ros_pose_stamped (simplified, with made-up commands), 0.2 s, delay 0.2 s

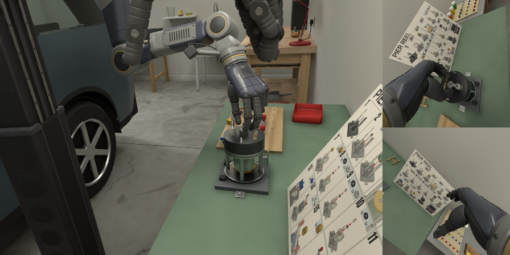R 369 -393 1248, 0 0 -100, 100 0 0, 96, tips 15 -12 123, 21 106 124, 4 106 125, -13 107 122, -28 104 102. L 441 -25 1007, 0 0 -100, -47 88 0, 29, tips 15 -25 125, 24 -68 125, 6 -69 125, -10 -40 66, -22 -39 59. Base. Camera 389 -649 1288, -11 90 -42, 99 8 -8
right_pose: {position: {x: 0.3686, y: -0.3926, z: 1.2480}, orientation: {x: -0.707, y: -0.707, z: 0.000, w: 0.002}}
right_gripper: {position: 0.0960}
right_thumb: {thumb_x: 0.0149, thumb_y: -0.0120, thumb_z: 0.1231}
right_index: {index_x: 0.0211, index_y: 0.1056, index_z: 0.1242}
right_middle: {middle_x: 0.0039, middle_y: 0.1063, middle_z: 0.1253}
right_ring: {ring_x: -0.0126, ring_y: 0.1067, ring_z: 0.1216}
right_little: {little_x: -0.0282, little_y: 0.1043, little_z: 0.1022}
left_pose: {position: {x: 0.4407, y: -0.0245, z: 1.0074}, orientation: {x: 0.241, y: -0.970, z: -0.002, w: 0.000}}
left_gripper: {position: 0.0286}
left_thumb: {thumb_x: 0.0151, thumb_y: -0.0249, thumb_z: 0.1247}
left_index: {index_x: 0.0241, index_y: -0.0684, index_z: 0.1249}
left_middle: {middle_x: 0.0065, middle_y: -0.0686, middle_z: 0.1252}
left_ring: {ring_x: -0.0097, ring_y: -0.0402, ring_z: 0.0657}
left_little: {little_x: -0.0215, little_y: -0.0393, little_z: 0.0592}
base: {forward: 0.0000, left: 0.0000, turn_left: 0.000}

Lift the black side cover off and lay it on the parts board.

right_pose: {position: {x: 0.3688, y: -0.3932, z: 1.2477}, orientation: {x: -0.707, y: -0.707, z: 0.000, w: 0.002}}
left_pose: {position: {x: 0.4405, y: -0.0248, z: 0.9879}, orientation: {x: 0.242, y: -0.970, z: -0.001, w: -0.001}}
left_thumb: {thumb_x: 0.0152, thumb_y: -0.0244, thumb_z: 0.1239}
left_middle: {middle_x: 0.0065, middle_y: -0.0686, middle_z: 0.1253}
left_ring: {ring_x: -0.0098, ring_y: -0.0407, ring_z: 0.0656}
left_little: {little_x: -0.0213, little_y: -0.0393, little_z: 0.0589}
base: {forward: 0.0001, left: 0.0000, turn_left: 0.000}
